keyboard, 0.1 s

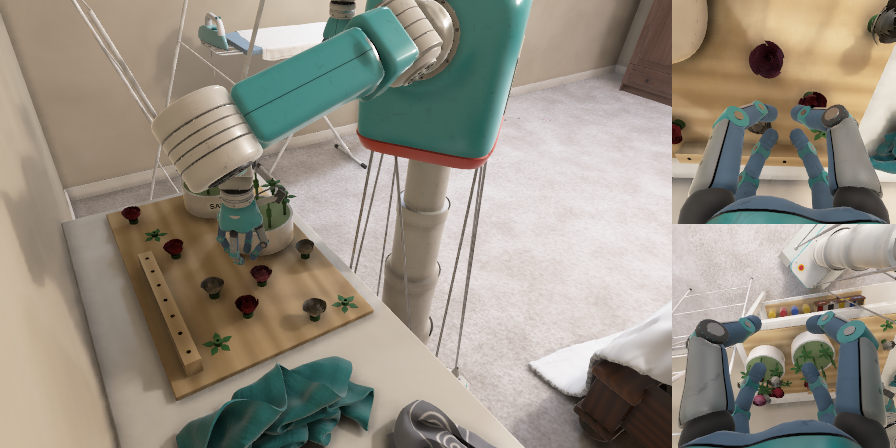R 22 350 1139, 0 100 1, -37 1 -93, 60, tips 0 -37 123, 36 0 123, 0 36 123, -36 0 123. L -164 590 720, 1 100 0, 98 -1 -18, 22, tips 0 18 123, 18 0 123, 0 -18 123, -18 0 123. Base. Camera 723, 2 58 82, 100 -4 0

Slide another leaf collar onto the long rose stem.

L> a6 f11 s20
